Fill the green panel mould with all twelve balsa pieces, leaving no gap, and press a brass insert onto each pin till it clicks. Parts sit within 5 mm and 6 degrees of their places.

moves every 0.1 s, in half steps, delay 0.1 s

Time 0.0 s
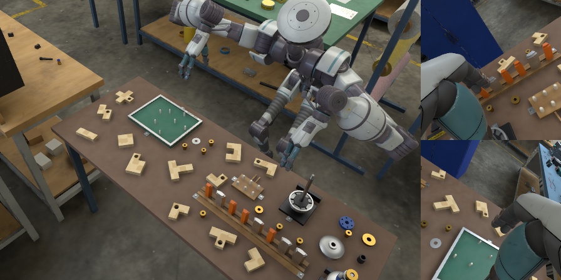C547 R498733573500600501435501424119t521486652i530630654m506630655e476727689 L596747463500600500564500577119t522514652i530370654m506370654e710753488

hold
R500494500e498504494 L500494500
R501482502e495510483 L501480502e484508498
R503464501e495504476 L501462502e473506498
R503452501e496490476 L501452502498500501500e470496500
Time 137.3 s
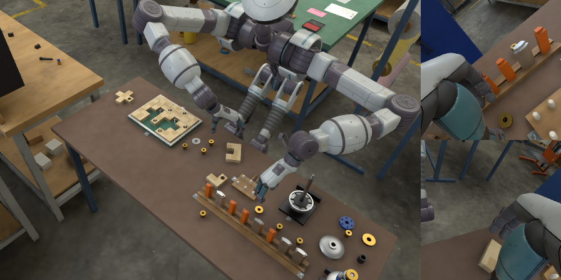C547 R540790530500600501600500497094t521500653i530615655m505615655e446689600 L573783443500600500577500564049t521477653i530408655m505408655e701720499

R536536472497514499500
R519532483
R508522493e509502485
R501510497498502501500e505494496
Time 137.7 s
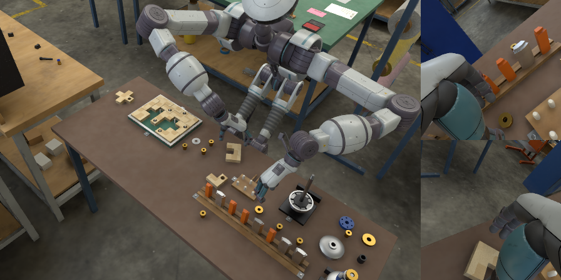C547 R547797525500600501599500489094t521500653i530615655m505615655e450691594 L573783443500600500577500564049t521477653i530408655m505408655e701720499

R500504500e502496499
Re497500503
hold
hold
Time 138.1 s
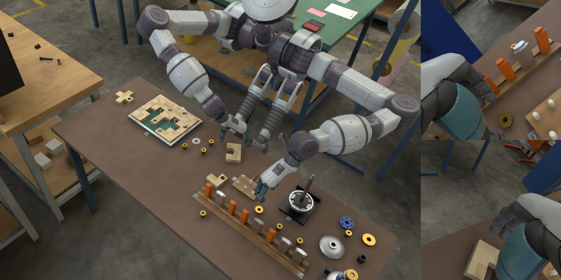C547 R547797525500600500599500488094t521500653i530615655m505615655e450690594 L573783443500600500577500564049t521477653i530408655m505408655e701720499

R502512499t500503500i500498500m500497500
R502522499499498498500t500505500i500497500m500495500
R502532499i500497500e502520488
R499532498t500505500i500497500m500495500
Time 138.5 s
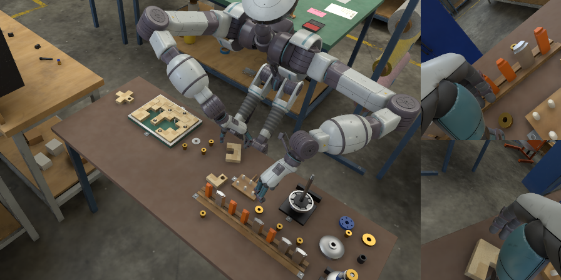C547 R547800524501600500599499489088t521504653i530613655m505611655e450693593 L573783443500600500577500564049t521477653i530408655m505408655e701720499

R502526499t500504500i500496500m500495500
R500518500t500504500m500495500
R500508500t500504500i500496500m500495500
Rt500504500i500496500m500495500
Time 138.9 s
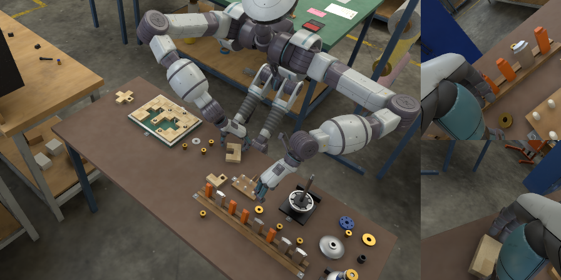C547 R548805524501600500599499489078t521509653i530609655m505606655e450695592 L573783443500600500577500564049t521477653i530408655m505408655e701720499

Rt500504500i500496500m500495500
Rt500504500i500496500m500495500
Rt500504500i500496500m500494500
Rt500499500i500496500m500500499
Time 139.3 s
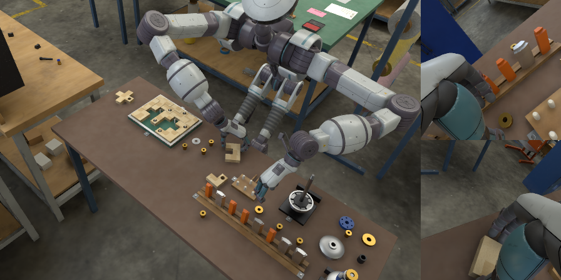C547 R548805524501600500599499489069t521512653i530604655m505600655e450695592 L573783443500600500577500564049t521477653i530408655m505408655e701720499

Ri500496500
Ri500495500
Ri500495500
R500494500i500499500
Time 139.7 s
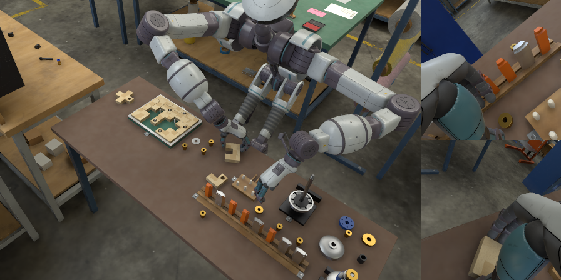C547 R548805524501600500599499489068t521511653i530599655m505600654e450695592 L573783443500600500577500564049t521477653i530408655m505408655e701720499

R500482500t501510500i500496499m500498500
R494462502500504500500t501519499i500490499m501495500
R486442503500510500500t501526497i500485498m501492499e493456531
R465430510500522500500t501523497
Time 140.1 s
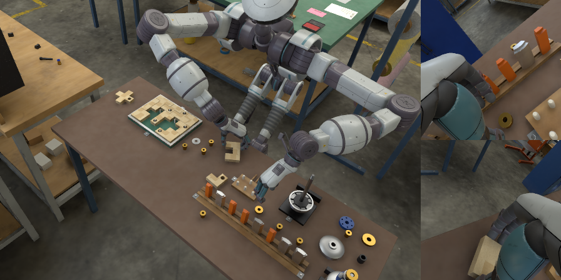C547 R547800524501600500599499487064t521514653i530598655m506599654e449691595 L573783443500600500577500564049t521477653i530408655m505408655e701720499

R441432520500540500500t502524496i500482497m500491498e467440589
R417444525500556500500t502524497e458448613
R404456529500564500500e461454620
R399468528500566500500e466456622
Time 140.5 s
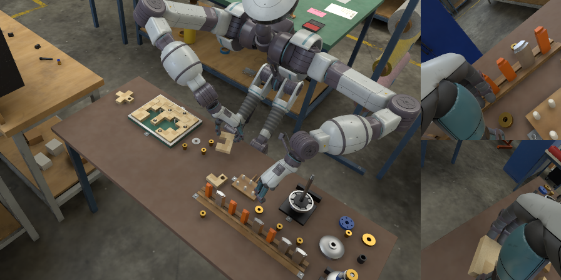C547 R534788528501600500591499459063t521515653i530597655m506599654e442679615 L573783443500600500577500564049t521477653i530408655m505408655e701720499

R400476530500566500500e479458612
R406484528500564500500e489458600
R409488526500562500500e501452586
R413492525500560500500e498468579
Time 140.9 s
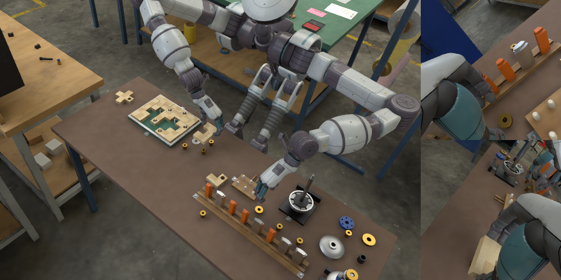C547 R514783534501600500564499423063t521515653i530597655m506598654e439671636 L573783443500600500577500564049t521477653i530408655m505408655e701720499

R413496525501558502500e477514587
R409500526501560502500e456570598
R403504527501564502500e446610606
R399506528501566502500e453622601
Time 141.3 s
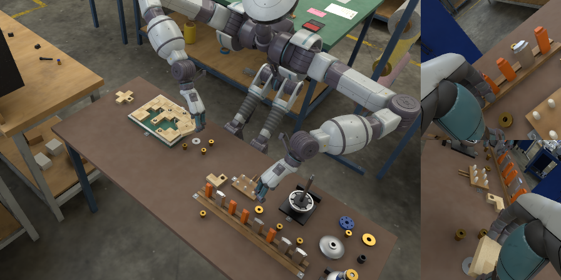C547 R497782539502600500528499404063t521515653i530597655m506598654e432682655 L573783443500600500577500564049t521477653i530408655m505408655e701720499

R397510529501568502500e466620590
R399512528501568502500e478598574
R400516530501568502500e490564556
R401520528503566501500e496534538
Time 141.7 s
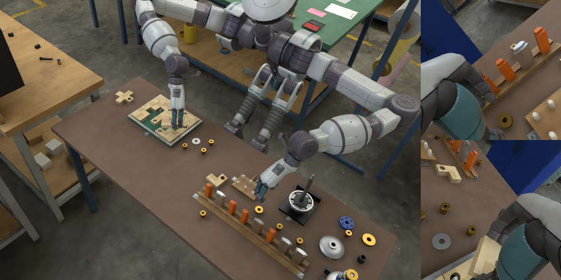C547 R477784545502600499482500402063t521515653i530597655m506598654e427701672 L573783443500600500577500564049t521477653i530408655m505408655e701720499

R407526527503562501500e498522527
R417530523503556501500e498522512
R432534519502544504500e498518501
R448536515502534504500
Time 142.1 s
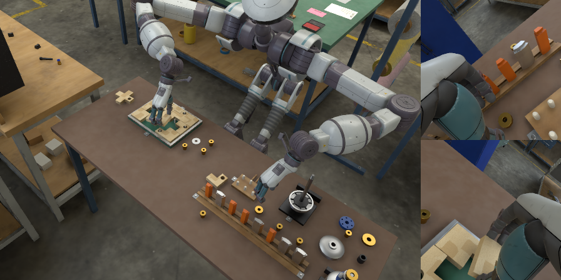C547 R459789550502600499444501417063t521515653i530597655m506598654e427705676 L573783443500600500577500564049t521477653i530408655m505408655e701720499

R470536510502522504500
R484528504503512501500t503525497
hold
hold
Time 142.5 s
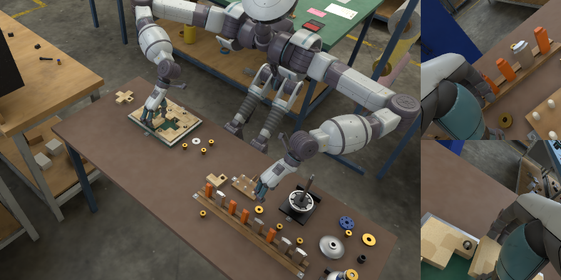C547 R453795552502600500433501426063t522515653i530597655m506598654e426708675 L573783443500600500577500564049t521477653i530408655m505408655e701720499

R502500499
hold
hold
R501506497506498510500
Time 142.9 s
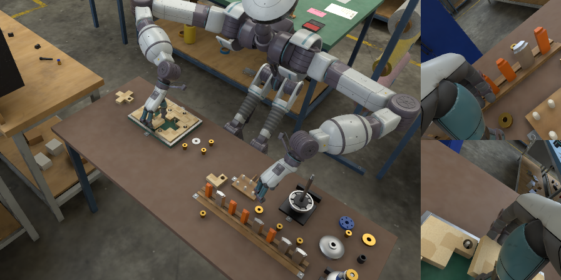C547 R453795552501600500433501426063t522515653i530597655m506598654e426708675 L573783443500600500577500564049t521477653i530408655m505408655e701719499

R502510495514498518500
R502516495513498516500e496486454
R501516497e500494474 Le502496499
hold
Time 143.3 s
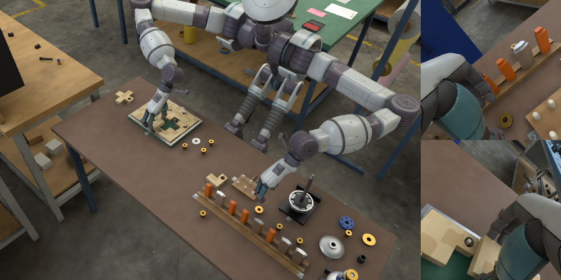C547 R453798551492599507434500425062t522515653i530597655m506597654e426706667 L573784443500600500577500564049t521477653i530408655m505408655e701720499

R501504502
hold
Rt501523496i499484497m500492499
Rt499512497i500490499m500491500
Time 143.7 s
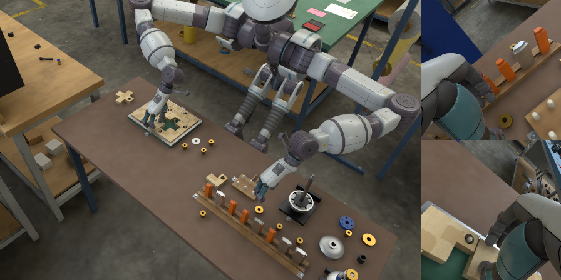C547 R453799552492599507434500425025t524539650i530580652m506590652e426706667 L573783443500600500577500564049t521477653i530408655m505408655e701719499

Rt497489503i500507503m500503502
Rt498489504i500507503m500502502
Rt499494503i500502502m500499501
Rt500503501
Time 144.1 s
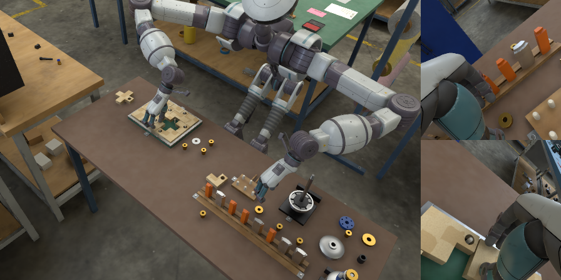C547 R453799551492599507434500425032t521533653i530583654m506588654e426706667 L573783443500600500577500564049t521477653i530408655m505408655e701719499

Rt500506500i500495500m500495500
Rt500505500i500495500m500496500
Rt500505500i500495500m500496500
Rt500504500i500495500m500496500
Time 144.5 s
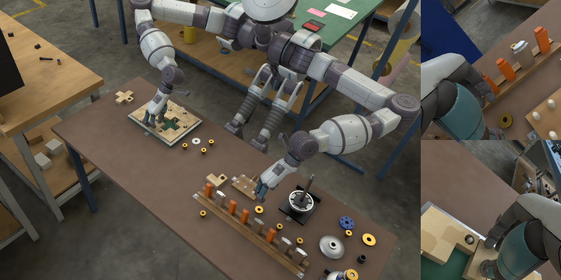C547 R453799551492599507434500425020t522539653i530576655m506582654e426706667 L573783443500600500577500564049t521477653i530408655m505408655e701719499

Rt500504500i500495500m500496500
Rt500504500i500495500m500496500
R503504501500498500500t500504500i500495500m500496500
Rt500504500i500495500m500496500
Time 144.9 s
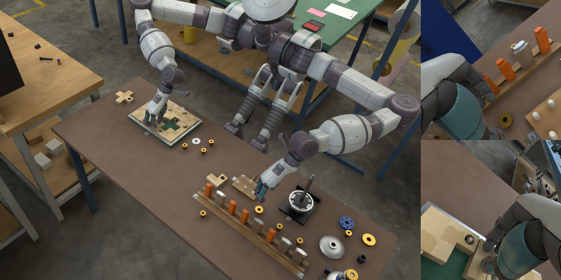C547 R453799551492599507434500425009t522544653i530570655m506577654e426707667 L573783443500600500577500564049t521477653i530408655m505408655e701719499

Rt499504500i500494500m500496500
Rt499504500m500495500
R500500500t500505500m500495500
R500502500t500504500m500495500
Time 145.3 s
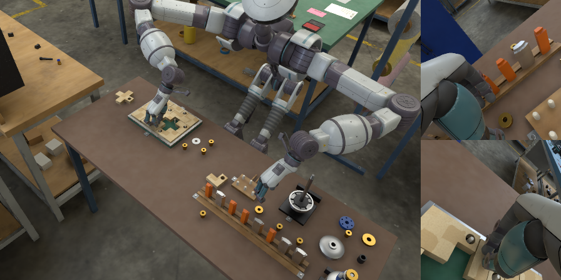C547 R453799551492599507434500424000t521549654i530565655m506571654e426707667 L573783443500600500577500564049t521477653i530408655m505408655e701719499

R500506500m500495500
R499508498m500495500
R497510497t501505499i500497499m500500499
R497508497m500501500
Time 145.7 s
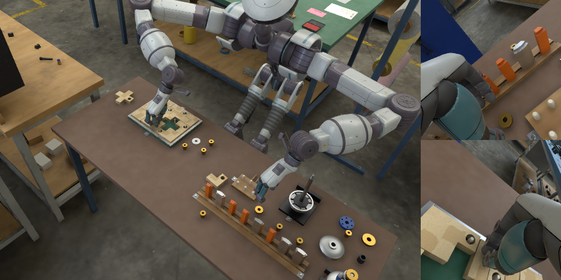C547 R453799551492599507434500425000t521549654i530564655m506566654e426707667 L573783443500600500577500564049t521477653i530408655m505408655e701719499

R497508497t501510497i500495498m500500499
R496506495t502518493i499490495m500496498
R497498497t503523491i499487494m500495497
R497488499t504524490i499485494m500495498
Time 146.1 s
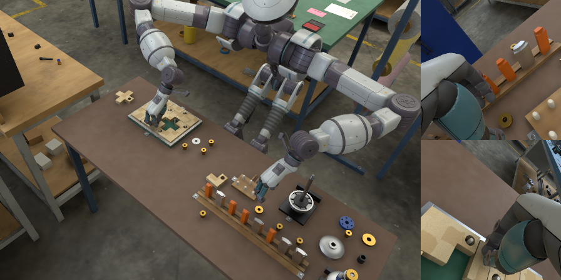C547 R453799551492599507435500424000t520553653i529565654m506565652e426707666 L573783443500600500577500564049t521477653i530408655m505408655e701719499

R499478498
R500474500t504522491
R500482500t504519492i500485494m500498499
Rt504518493i500486494
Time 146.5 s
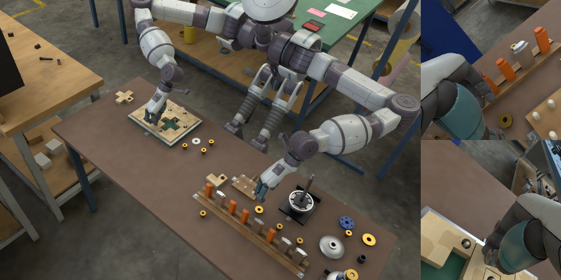C547 R453795551492599507434500424000t520554653i529565655m506564652e426706668 L573783443500600500577500564049t521477653i530408655m505408655e701719499

hold
Rt503515495i499489496m500499500
Rt502508497i500494498m500501501
Rt501501499i501498499m500503501
Rt501500499i501499499m500503501
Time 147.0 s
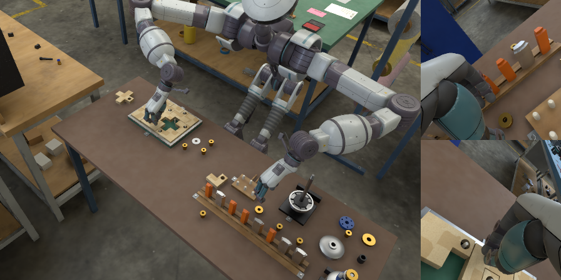C547 R453795551492599507434500424000t520553653i530565655m506565653e426706668 L573783443500600500577500564049t521477653i530408655m505408655e701719499

hold
R501504502t501502499
R504516505e499502498
R505526507e500506494
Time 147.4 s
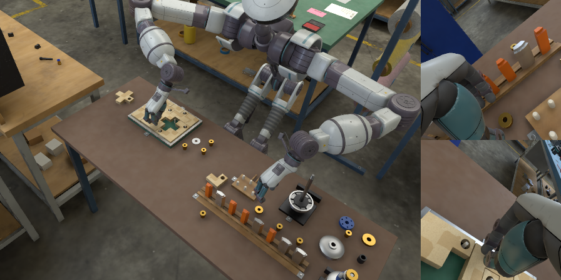C547 R453796551492599507434500424000t520551652i531565655m506567654e426706667 L573783443500600500577500564049t521477653i530408655m505408655e701719499

R503526503
R500518500i499498499
R497508497
R496506495i500499500
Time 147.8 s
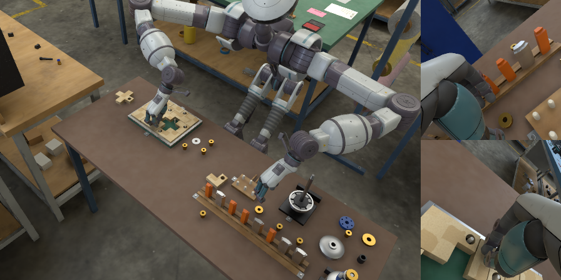C547 R453799551492599507434500424000t520551652i530564654m506567654e426707667 L573783443500600500577500564049t521477653i530408655m505408655e701719499

R493506494
R493506494
hold
R497502499
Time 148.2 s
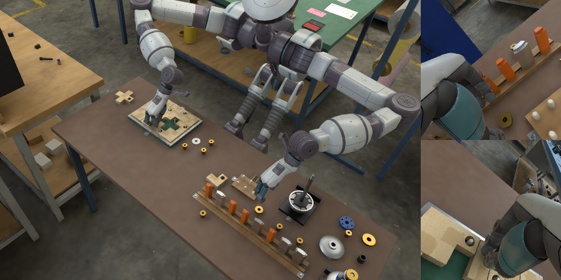C547 R452799550492599507435500424000t520550653i531562654m506567654e426707666 L573783443500600500577500564049t521477653i530408655m505408655e701719499

R498496501
R498486501
R499476498
R502472499
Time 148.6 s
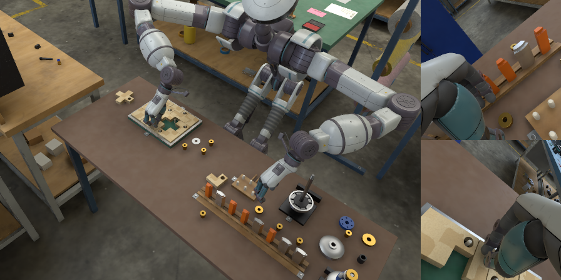C547 R452798550492599507434500424000t520551652i531565655m506567654e426706667 L573783443500600500577500564049t521477653i530408655m505408655e701719499

R500482500
hold
hold
hold
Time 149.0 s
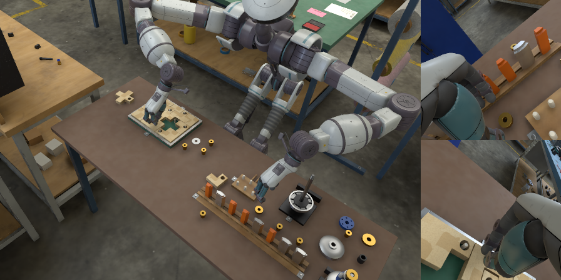C547 R452795550492599507434500424000t520551652i531565655m506567654e426706667 L573783443500600500577500564049t521477653i530408655m505408655e701719499

R499492503e503490501
R495484509t500491502i501510503m500511503
R483476522499498498500t500462504i501538505m500532505
R468474539t501440500i499553501m500556501
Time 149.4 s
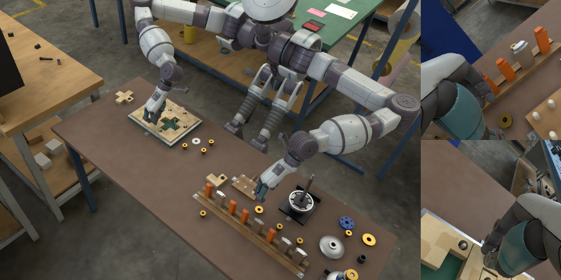C547 R452793551492599507435500424007t520546654i532572657m505574656e426704671 L573783443500600500577500564049t521477653i530408655m505408655e701719499

R452476561497496497500t501447496i499550494m500544498e515510600
R441480576497496497500i499529494m500528496
R433484584497494497500m500511497
R430492587498494494500t500497499e536556634
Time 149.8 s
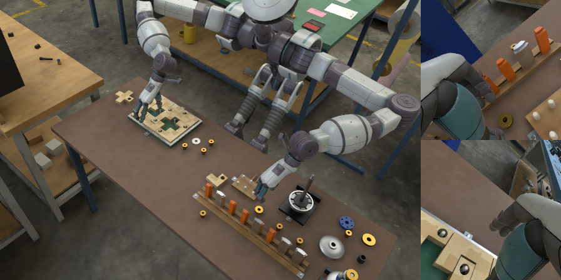C547 R442788563494600505437500423119t521487652i531627655m505627655e430708694 L573783443500600500577500564049t521477653i530408655m505408655e701719499

R428496588498494494500t501500500i499501499
R427500591498496496500i499500500
R429502590497496497500
R430508587497494497500
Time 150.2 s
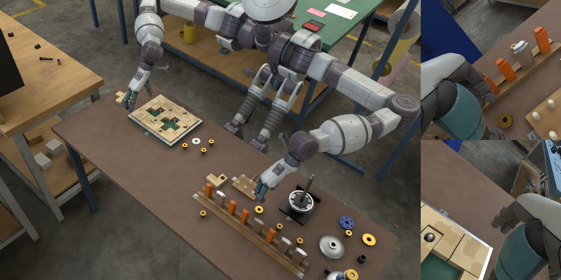C547 R427787581496600503440500420119t522486652i530630653m505630654e440719718 L573783443500600500577500564049t521477653i530408655m505408655e701719499

R430514587498494494500
R433516584498494496500
R438520575498496496500
R447526565498496496500
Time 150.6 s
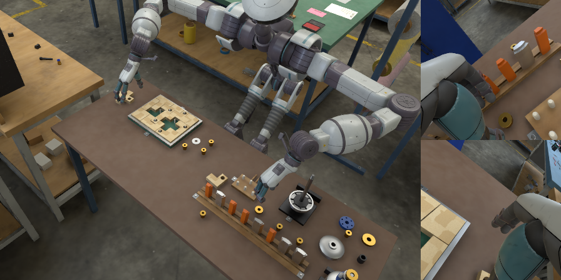C547 R413790598499600501443500418119t522486652i530630654m505630654e450726734 L573783443500600500577500564049t521477653i530408655m505408655e701719499

R460530549
R471530536e519514520
R486526519500500500500e510512509
R492518507
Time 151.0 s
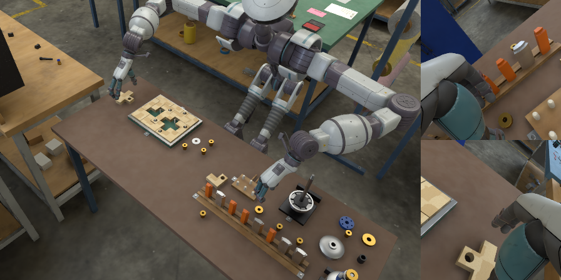C547 R406796608500600500444500417119t522486652i530630654m505630654e454729739 L573783443500600500577500564049t521477653i530408655m505408655e701719499

R498510501
hold
hold
hold
